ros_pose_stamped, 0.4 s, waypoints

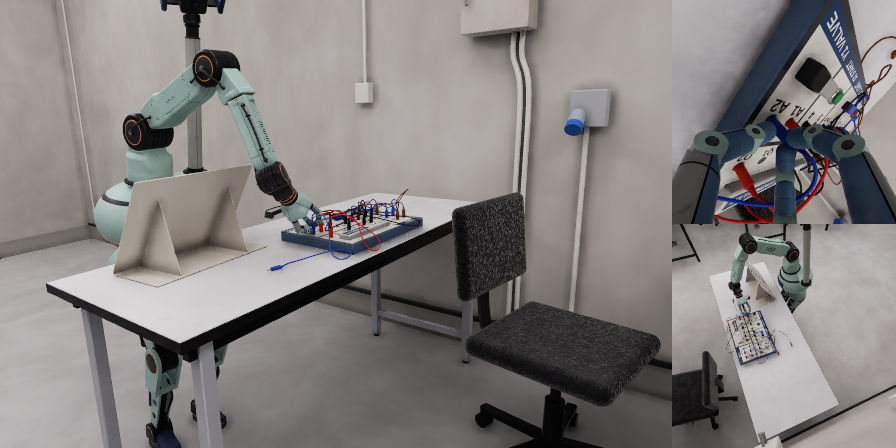R 453 246 818, -10 71 -70, -10 69 71, 10, tips 0 -17 146, 8 7 144, -9 7 143. Base. Camera 1478 -846 1174, -63 74 -23, 77 64 -3
pose: {position: {x: 0.4530, y: 0.2465, z: 0.8179}, orientation: {x: 0.066, y: -0.920, z: -0.385, w: 0.027}}
gripper: {position: 0.0098}
thumb: {thumb_x: 0.0000, thumb_y: -0.0170, thumb_z: 0.1465}
index: {index_x: 0.0077, index_y: 0.0071, index_z: 0.1435}
middle: {middle_x: -0.0091, middle_y: 0.0067, middle_z: 0.1434}
base: {forward: 0.0000, left: 0.0000, turn_left: 0.000}

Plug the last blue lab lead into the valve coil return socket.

pose: {position: {x: 0.4526, y: 0.2474, z: 0.8052}, orientation: {x: 0.065, y: -0.922, z: -0.382, w: 0.029}}
gripper: {position: 0.0000}
thumb: {thumb_x: 0.0000, thumb_y: -0.0177, thumb_z: 0.1464}
index: {index_x: -0.0013, index_y: 0.0001, index_z: 0.1384}
middle: {middle_x: 0.0007, middle_y: 0.0011, middle_z: 0.1379}
base: {forward: -0.0001, left: 0.0001, turn_left: 0.000}
